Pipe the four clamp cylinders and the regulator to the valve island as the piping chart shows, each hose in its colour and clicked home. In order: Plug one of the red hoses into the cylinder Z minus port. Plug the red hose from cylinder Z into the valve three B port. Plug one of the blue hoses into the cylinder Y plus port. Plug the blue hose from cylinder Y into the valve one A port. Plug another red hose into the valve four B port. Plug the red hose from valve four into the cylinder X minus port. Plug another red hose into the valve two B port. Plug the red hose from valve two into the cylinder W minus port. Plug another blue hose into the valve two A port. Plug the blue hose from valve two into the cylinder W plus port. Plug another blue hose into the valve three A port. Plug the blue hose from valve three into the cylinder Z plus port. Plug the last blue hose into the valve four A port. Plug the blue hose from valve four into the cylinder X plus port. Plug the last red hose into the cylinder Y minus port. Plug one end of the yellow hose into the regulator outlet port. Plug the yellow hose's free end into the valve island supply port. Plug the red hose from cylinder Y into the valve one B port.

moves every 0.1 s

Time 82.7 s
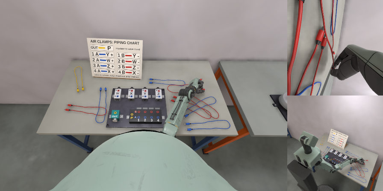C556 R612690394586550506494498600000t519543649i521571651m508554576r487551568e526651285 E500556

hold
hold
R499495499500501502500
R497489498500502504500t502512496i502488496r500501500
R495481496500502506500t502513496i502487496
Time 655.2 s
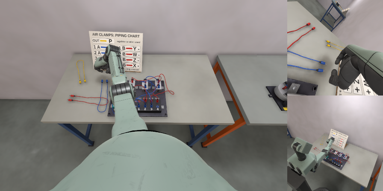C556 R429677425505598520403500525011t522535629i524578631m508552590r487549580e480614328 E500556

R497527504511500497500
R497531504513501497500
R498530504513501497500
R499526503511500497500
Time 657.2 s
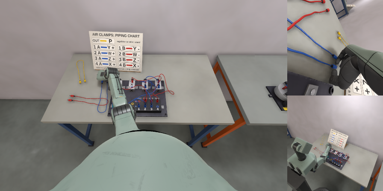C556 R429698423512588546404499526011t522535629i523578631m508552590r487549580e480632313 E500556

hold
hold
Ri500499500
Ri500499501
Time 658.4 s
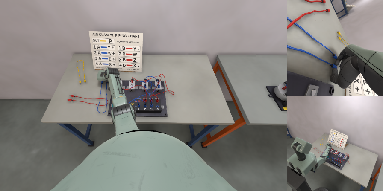C556 R429699423512588546404499526003t522540629i524572631m508552590r487549580e480632313 E500556

Rt500500499i500499499
Rt501504497i501495497m500500497r500500497
Rt501509495i501492495m500499496r500500496
Rt501510496i502490496
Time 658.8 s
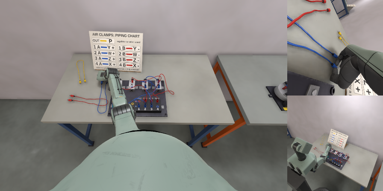C556 R429699423512588546403500526000t523541627i525569629m508552587r487549577e480632313 E500556

Rt501510497i502490496m500500496r500500497
Rm500500496r500500497
R501501500t501510496i502489495m500500496r500500497
R501498500t501510496m500500496r500500497
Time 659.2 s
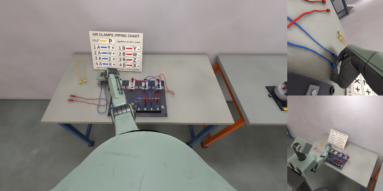C556 R429699423512588546403500526000t523542628i525569631m508552583r487549574e480632313 E500556

R501494500m500500496r500501497
R500486500t501508497i501490495m500500496r500501497
R500481500t500505498i500494496m500500497r500501497
R500484501t500503499i500495497m500501498r500501497
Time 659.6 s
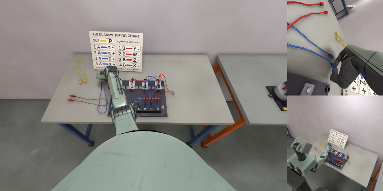C556 R429694422512588546403500526000t522542628i525569631m508552578r487550570e480633312 E500556

R500489501
Rm500502499r500501498
Rm500502499
hold
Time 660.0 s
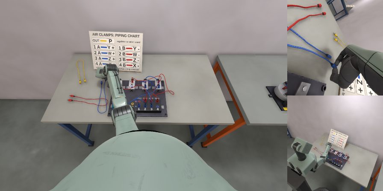C556 R429691422512588546403500526000t522542628i524569631m508554576r487551567e480633311 E500556

R500499500
hold
hold
R499496499
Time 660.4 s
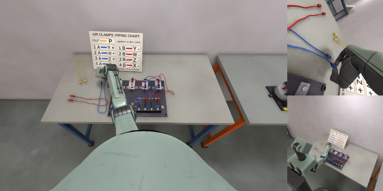C556 R429691422512588546403500526001t522542628i524569631m508554576r487551567e480633312 E500556

R498491499501501500500
R496485498503502501500
R494479496504503501500
R494472495504505501500
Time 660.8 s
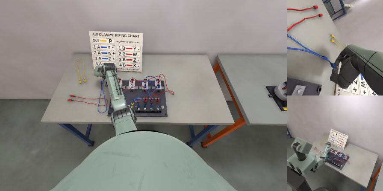C556 R428684421513587548404498529001t522542628i524569631m508554576r487551567e480636308 E500556

R494465494506506501500t501505498i501494496
R495462493507506501500t501506498i501492496
R495460492507507501500t501507497i502491495
R496459491507508500500t501508496i502490494
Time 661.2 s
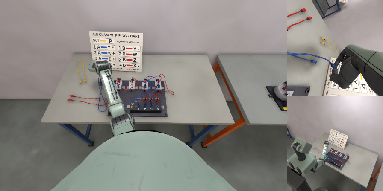C556 R425667419516582555408493537001t522542628i524569631m508554576r487551567e479640303 E500556

R497458492508508500500t501510496i502489493
R496458492508508500500
R496458491508508499500t502511496i503488493
R496457491508509499500
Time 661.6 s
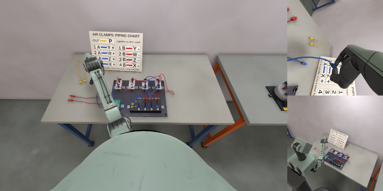C556 R424648415523574563413487547001t522542628i524569631m508554576r487551567e475642299 E500556

R496458492508509499500
R496458492508509499500
R496458492508509499500
R495457492508509498500
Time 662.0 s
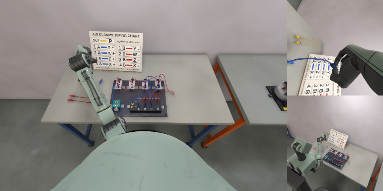C556 R423629411532566568420481557000t523543628i527569631m508554576r487551567e470641297 E500556

R495457492508509498500
R496458492508509498500
R496459492508509498500
R496463493507508498500
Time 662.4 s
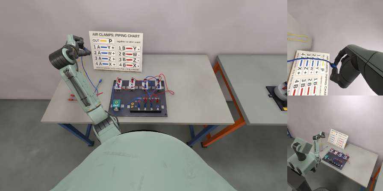C556 R422610408543557570428475564000t523543628i527569631m508554576r487551567e462636298 E500556

R496469494505507498500
R498478496504505498500t501508497i500489493
R498486498503503499500t501505498i499492495m500500499
R500493499t501503499i499493496
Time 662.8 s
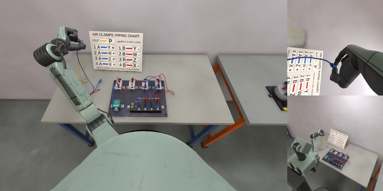C556 R421599406549552570432472568000t523542628i525569631m508554576r487551567e457633299 E500556

R500498500500501499500t501504499
hold
hold
hold
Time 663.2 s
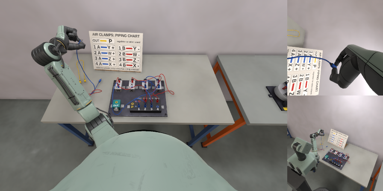C556 R421598406551551570433473569001t523541629i524568631m508554575r487551567e456632299 E500556

hold
hold
hold
R500497499
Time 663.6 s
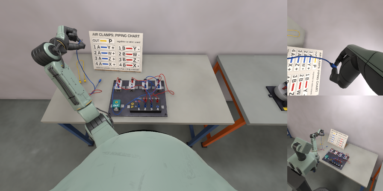C556 R421598406551551570433473569001t523541629i524568631m508554575r487551567e456632299 E500556

R500492499
R500485498
R500479498501501500500
R500474497
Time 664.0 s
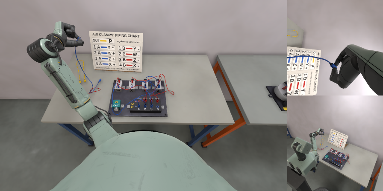C556 R421592405551551570433473569001t524541629i524568631m508554575r487551567e454629301 E500556

R500471496500501499500
R500468496500501499500
R500468497501501499500
R501469497501502499500
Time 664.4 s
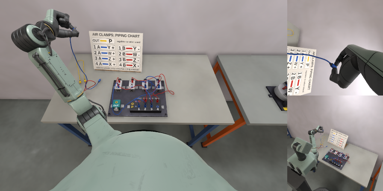C556 R421579404552549569433473570001t524541629i524568631m508554575r487551567e449622304 E500556

R501470497
R500469496
R500469496500501499500
R500469496
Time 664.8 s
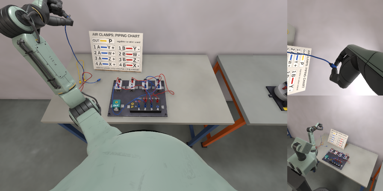C556 R421565402554548569434473571001t524541629i524568631m508554575r487551567e444613308 E500556

R500469496501501499500
R500469497501501499500
R500470497500501500500
R500473497500501500500
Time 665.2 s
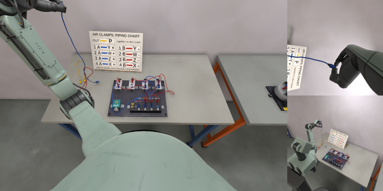C556 R421551401556547568435474571000t524541629i524568631m508554575r487551567e439603311 E500556

R500477497
R500484498501501499500t499505498i501495497m500500501
R500490499
R500495499
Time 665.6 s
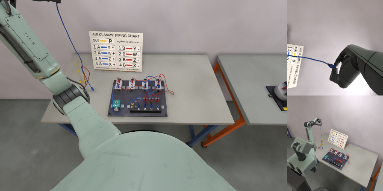C556 R421544400557546568436474572001t523541629i524568631m508554576r487551567e437598312 E500556

hold
hold
hold
hold
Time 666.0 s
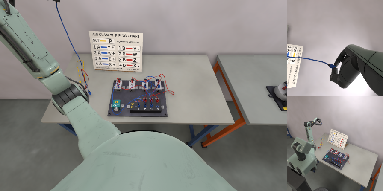C556 R421543400557546568436474572001t523541629i524568631m508554576r487551567e437597312 E500556

hold
hold
hold
hold
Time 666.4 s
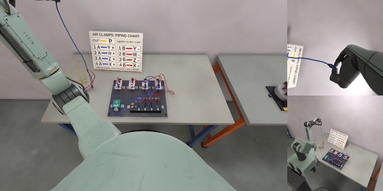C556 R421543400557546568436474572001t523541629i524568631m508554576r487551567e437597312 E500556

hold
hold
hold
hold
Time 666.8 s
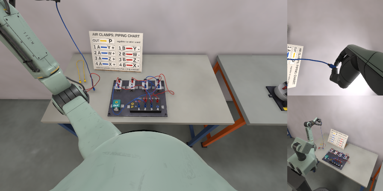C556 R421543400557546568436474572001t523541629i524568631m508554576r487551567e437597312 E500556

hold
hold
hold
hold
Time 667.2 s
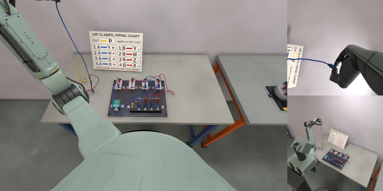C556 R421543400557546568436474572001t523541629i524568631m508554576r487551567e437597312 E500556

hold
hold
hold
hold
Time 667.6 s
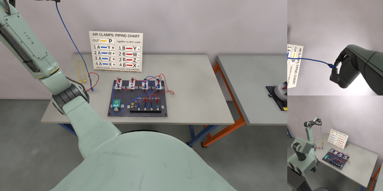C556 R421543400557546568436474572001t523541629i524568631m508554576r487551567e437597312 E500556

hold
hold
hold
hold
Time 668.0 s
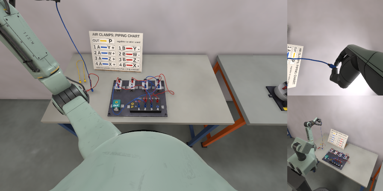C556 R421543400557546568436474572001t523541629i524568631m508554576r487551567e437597312 E500556

hold
hold
hold
hold
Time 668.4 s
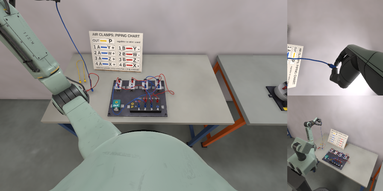C556 R421543400557546568436474572001t523541629i524568631m508554576r487551567e437597312 E500556

hold
hold
hold
hold
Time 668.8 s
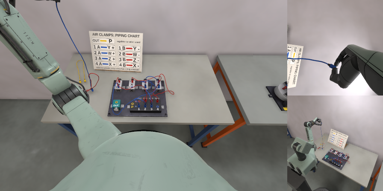C556 R421543400557546568436474572001t523541629i524568631m508554576r487551567e437597312 E500556

hold
hold
hold
hold
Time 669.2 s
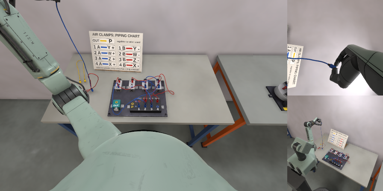C556 R421543400557546568436474572001t523541629i524568631m508554576r487551567e437597312 E500556

hold
R500497500
R500494500
R501490499500501500500
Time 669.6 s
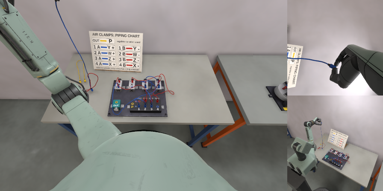C556 R421542400557546568436474572001t523541629i524568631m508554576r487551567e437596312 E500556

R501486498501501499500
R501482498501501498500
R501480498501502498500
R501478497
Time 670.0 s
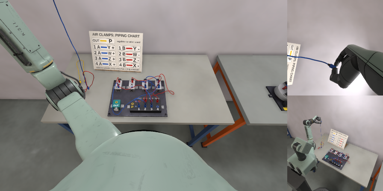C556 R421535399560544567437474573001t523541629i524568631m508554576r487551567e434591313 E500556

R500478497502501499500
R501477498502502498500
R501479498501502498500
R501482498501501498500
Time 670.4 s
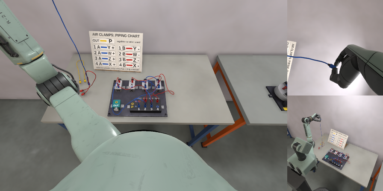C556 R422525398562542566438474574001t523541629i524568631m508554576r487551567e432583314 E500556

R501485498
R501489499501501499500
R501492499t499505497
hold
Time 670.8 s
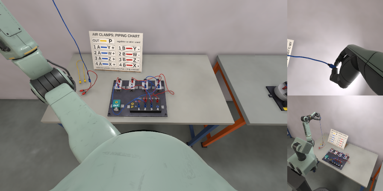C556 R422520397564540566439474575001t523542629i524568631m508554576r487551567e431579314 E500556

hold
hold
hold
R500500500
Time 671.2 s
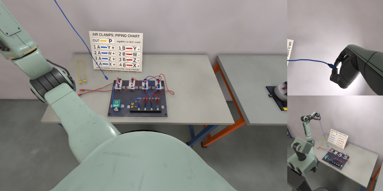C556 R422520397564540566439474575001t523541629i524568631m508554576r487551567e431579314 E500556

hold
hold
hold
hold
